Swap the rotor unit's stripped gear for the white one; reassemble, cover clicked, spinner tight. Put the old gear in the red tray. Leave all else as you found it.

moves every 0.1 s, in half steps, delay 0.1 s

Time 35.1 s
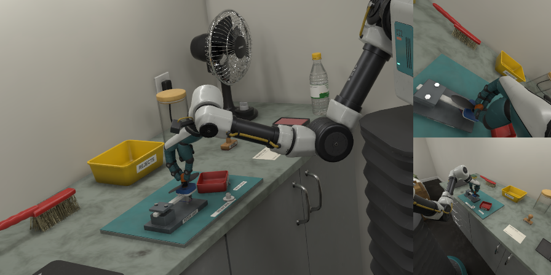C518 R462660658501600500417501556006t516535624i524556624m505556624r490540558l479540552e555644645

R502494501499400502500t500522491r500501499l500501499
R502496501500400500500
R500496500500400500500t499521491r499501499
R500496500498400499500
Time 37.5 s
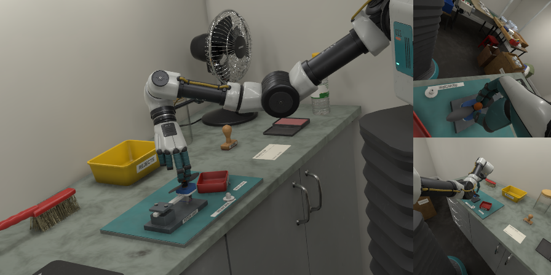C518 R462660659500600501515501401021t516529624i524564625m506565625r490542557l478540552e532620670

R504496498498592499500i499500500r500497504
R502496497500596500500r500498503l500500502
R503498495500598500500t500500501r500499503
R503498495499600502500r500500502l501500502
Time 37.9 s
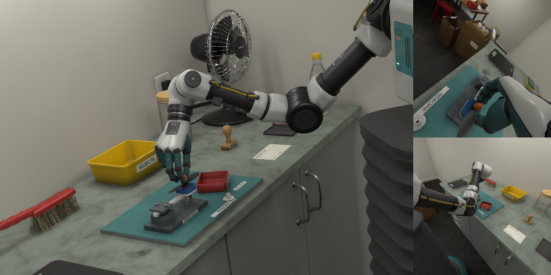C518 R462660659501600501451501413024t515527624i523566625m506567625r490539562l478539556e546634677

R502498497499598502500r500500502
R501498498500600500500r500500502l500500502
R501496498503600499500r500501501l500500502
R502498497503600499500r500501501
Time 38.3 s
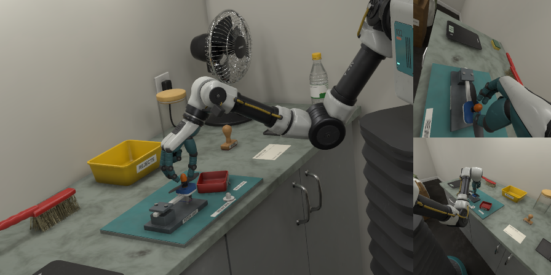C518 R462660659500600499405500470024t515527625i523566625m506567625r490539565l479539558e557644668

R502498497501600498500
R501498498501598498500
R501498498502600497500
R502498497504600498500
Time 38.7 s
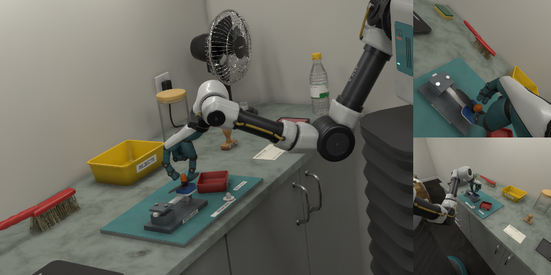C518 R462660659499600498410500543024t515527625i523566625m506567625r490540566l478539560e557645649

R502498497503600499500
R502496497501598498500
R502496497501600498500
R501496498501598498500
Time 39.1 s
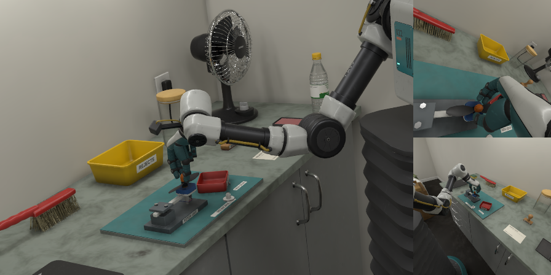C518 R462660659499600499463500593024t515527625i523566625m506567625r490540566l478539560e548637639

R501494498501584498500
R503494499501564498500
R506496499500538500500
hold
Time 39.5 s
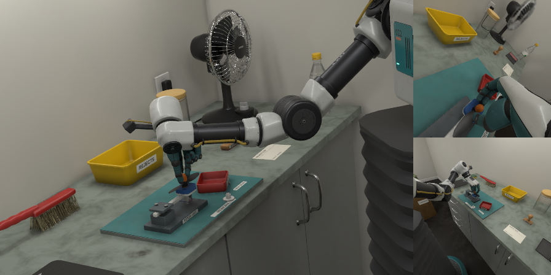C518 R462660659500600500524500597024t515527625i523566625m506567625r490540566l478539560e535624637

hold
hold
Rt500504500i500498501m500497500
R501496498500498500500t500506500i500490501m500490500
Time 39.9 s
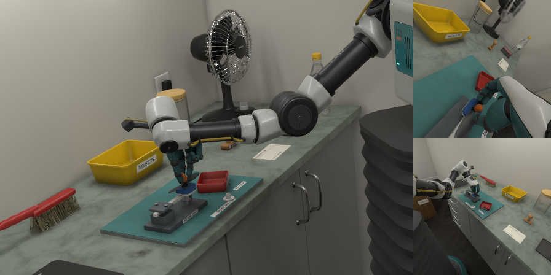C518 R462660659500600500530500595024t515527625i523566625m506567625r490540566l478539560e534622637

R501496498500496500500m500490500
R501496498500496500500t500505500m500495500
R504496498500496500500t500502500i500497499
R504496498500492500500t501510497i499495498m500496498r500500499l500500499
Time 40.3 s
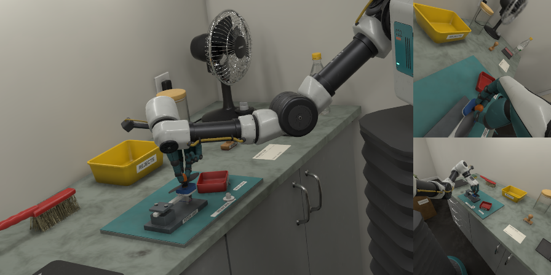C518 R462660659500600500528500596011t515532625i523557626m506559626r490540566l478539560e534622637

R504498498500476500500t501518493i499492496m499492496r500500497l501500497
R503496499500454500500t500511496i499495498m500495497
R503496499500430500500i499495498r500500497l501501497
R503496499500412500500t500514495i499494498m500494497r500500497l501500497
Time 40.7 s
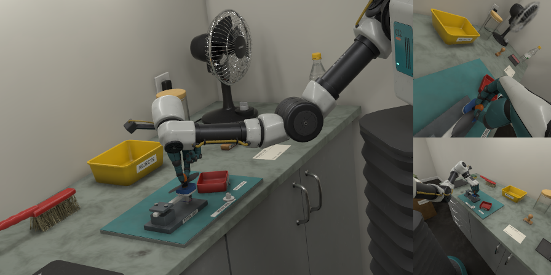C518 R462660658500600500509500600007t516534624i524555625m506558625r490540564l479539557e538627637

R504496498500402500500t501518493i498492497m499492496l500500498
R504496501502400501500t501521492i498491497m499491496r500500497l500500498
R503496502501402503500t501521491i498490496m499490495r500500497l500500498
R503496502499402502500t500522492i498490496l500501498
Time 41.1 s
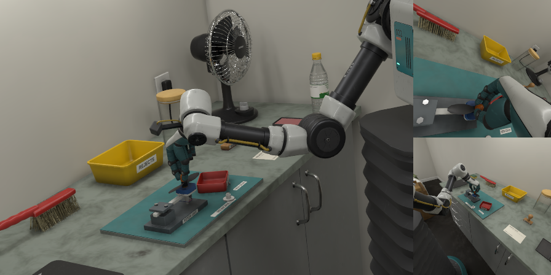C518 R462660658501600500443501582006t517535624i524555625m506557624r490540560l479540555e551640640

R503496502500400500500t500521492m500491496r500501498l500501498
R502496501500402500500
R502496501500402500500t499519492i498491496m500492496r499501499l500501498
R502496501499400502500t499518493i498492497m500493497r499501499
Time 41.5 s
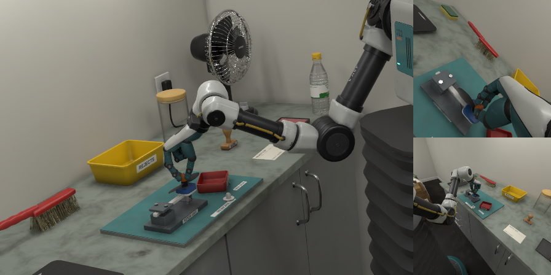C518 R462660658501600500402501522006t517535624i524555625m506557624r491541558l479541552e557646653

R501496503499402502500t498517494i498493497l500501499
R501496503498400499500r500501499
R501496503498402499500t498516494r500502499
R499496502498402499500m500493497
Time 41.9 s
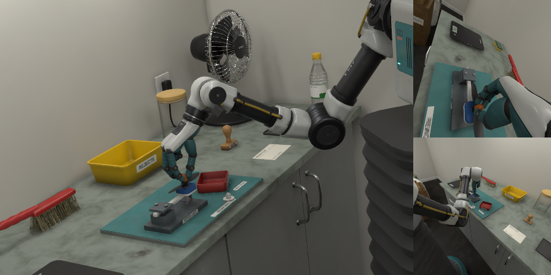C518 R462660658500600501414501449006t517535624i524555625m506557624r490541557l478542551e555642672

R499496502498400499500t497515494
R499496502498400499500
R499496502498404499500t497517494i498492497
R499496502500410500500t498518493i498491496m500492496
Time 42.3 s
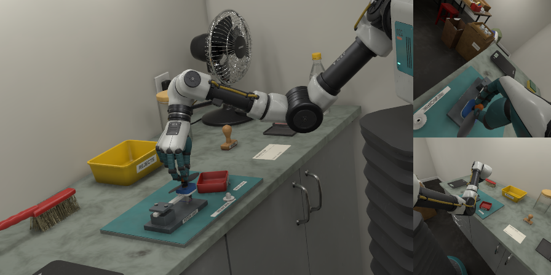C518 R462660659500600501471501404006t517535624i524555625m506558625r490543556l478542551e542631676

R498496499500422500500m500491496
R498496499498440499500
R500494500498464499500
R501494498501486498500t497518493i497490496m499490495
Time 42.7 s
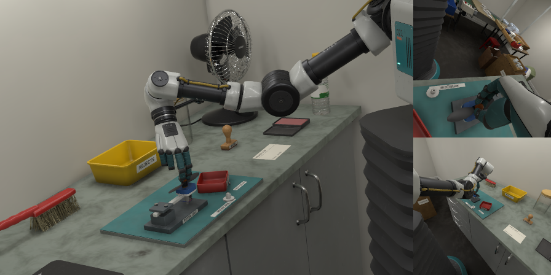C518 R462660659500600500528500404006t517536623i525556625m507558625r490543556l478542551e529616668

hold
hold
Rt499511496i498494498m499494497
R499494497500504500500t500502500i500499500m500499500
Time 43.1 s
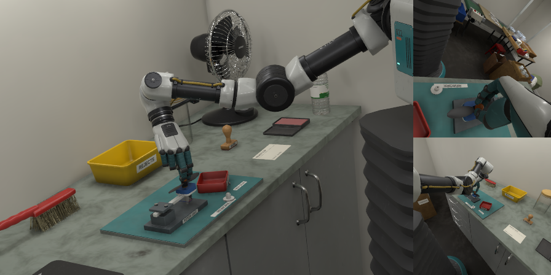C518 R462660659500600500534500406006t516536623i524555625m507558625r490543556l478542551e527613666

Rt500498500i500502500m500502500
R501496498500508500500t500496500i500504500m501504500
R501496498500528500500t499493500i500508500m500507500r500499501l500499501
R502496497500550500500t499493500i500509500m500507500r500500503
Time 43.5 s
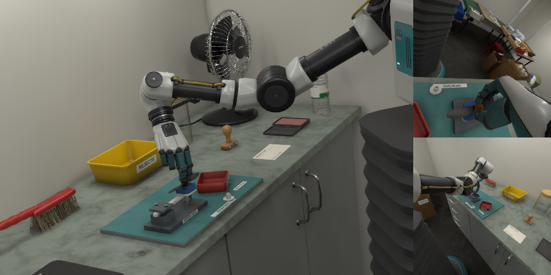C518 R462660659500600500532500405011t517533624i525558625m506561625r490543556l478542551e528614667

R506496499501572498500t499496501i499508500r500499504l501498505
R506496499500588500500i499503500m500501500r500497504l501499504
R506496499500598500500r500498506l501499506
R504496498500604500500
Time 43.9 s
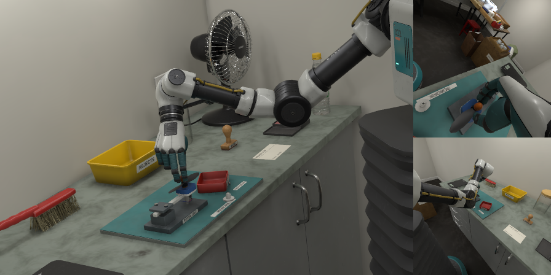C518 R462660659500600500481501402025t516527625i524568625m506567625r490541560l479540555e540629675

R503496495500610500500l500499504
R502496494499610502500r500500502l500500502
R501498496499608502500l500500501
R501498498500606500500
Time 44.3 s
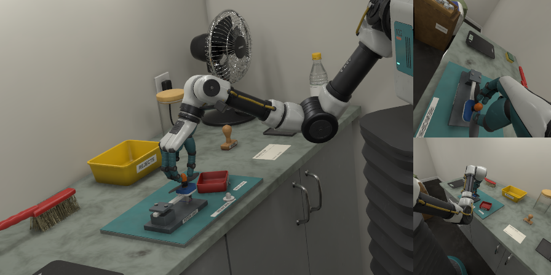C518 R462660659500600500416500445024t515527625i524567625m507566625r490540565l479539559e554642673

R501498498503606499500
R501498498503608499500
R502498497503596499500
R502496497504576498500
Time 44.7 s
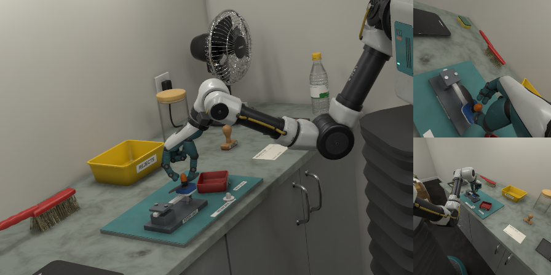C518 R462660659499600499403500523024t515527625i524567625m507566625r490540566l479539560e558646654

R501496498502546497500
R501496498501518498500
hold
hold
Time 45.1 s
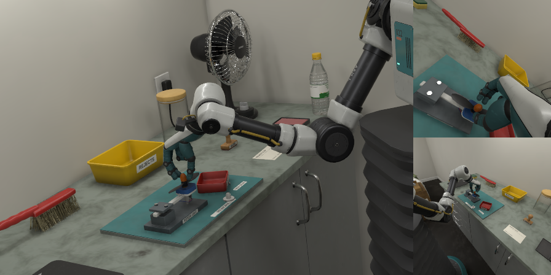C518 R462660659500600499418500557024t515527625i524567625m507566625r490540566l479539560e556644646

hold
hold
Rt500506499i500496500m500496500
R502498497500498500500
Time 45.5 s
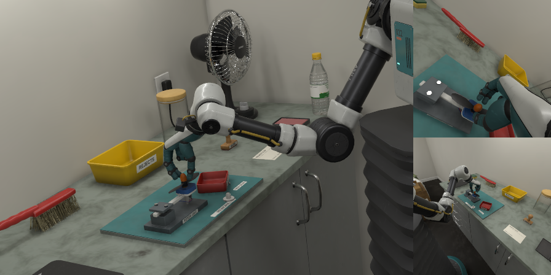C518 R462660659500600500418500557024t515527625i524567625m507566625r490540566l479539560e555644645

R502496497500496500500i500496500m500496500
R501496498t500503500i500496500m500496500
R503496499500496500500t499500500i500496500m500496500
Rt500498500i500496500m500496500
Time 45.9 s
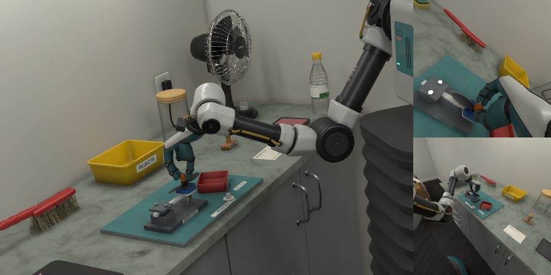C518 R462660658500600500417500555015t515532624i524562625m507562625r490540566l479539560e556644645

R501498498500496500500i500496500m500496500
R501498498i500496500m500496500
R503496499502496501500i500495500m500501500
R504496498502494501500i500499500m499500500
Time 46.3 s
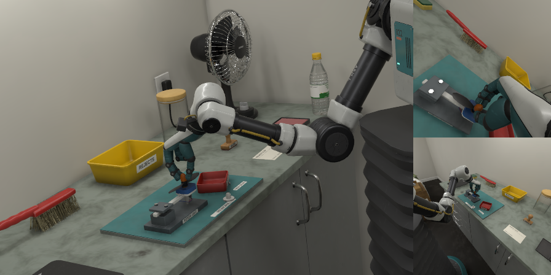C518 R462660659500600500415500553012t515530624i524558625m507557625r490540566l479539560e556644646

R504496498500476500500t500506499i499498499m500498499l500500499
R504498498500454500500t501510498i499496498m500495498r500500497l501500497
R504498498500432500500t500507498i499497498
R503496499500412500500t500506498i499496498r500500497
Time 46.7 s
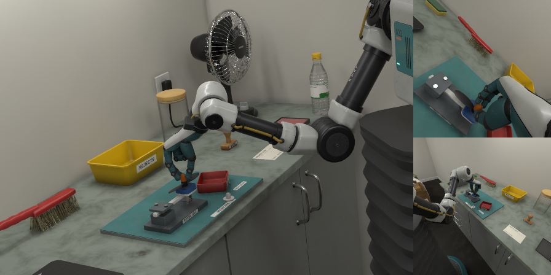C518 R462660659500600500407500537009t516533624i524557625m506557625r490540565l479539559e557646650

R503498499498404499500t500507498i499495498r500500497l501500498
R504496498498402499500t500509497i499494498m499495498l501500498
R504496498500402500500t500511497i499493498r500500497l500500498
R503496499497402501500t500512496i498492497m499494497r500500497l500500498
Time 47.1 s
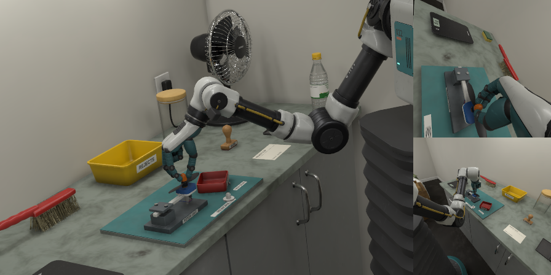C518 R462660659501600501405501469008t516533624i524557625m506556625r490540561l479539555e556644667

R503496499497402501500t500514496i498492497m500493497l500500498
R503496499498406499500r500501498l500501498
R501496498498422499500r500501498l500501498
R501496498498444499500
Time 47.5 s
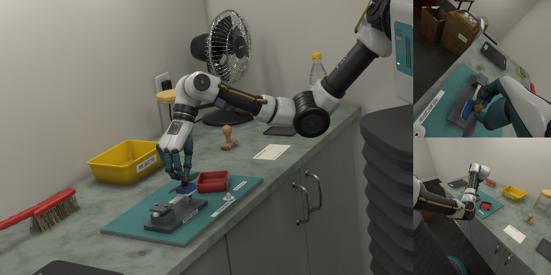C518 R462660658500600501450501413007t516534624i523557625m506556625r490540558l479540553e547635677

R503492499500470500500
R503490499r499501499l500501499
R503486499500498500500t500508497i499495498m500495498
R503484499r500502499
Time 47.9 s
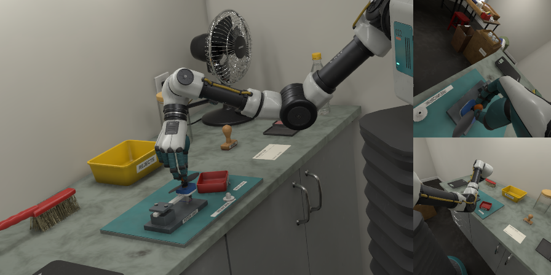C518 R462659658500600500475500403007t516534624i523557625m506556625r490541557l479541552e541630676

hold
R502494497l500501500
hold
hold
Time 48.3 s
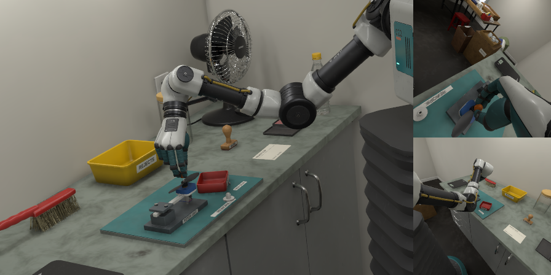C518 R462658659500600500475500403008t515533624i523557625m507556625r490543556l478542551e541629676

hold
hold
hold
R504496498
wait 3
R498490506500508500500
R492486512500514500500
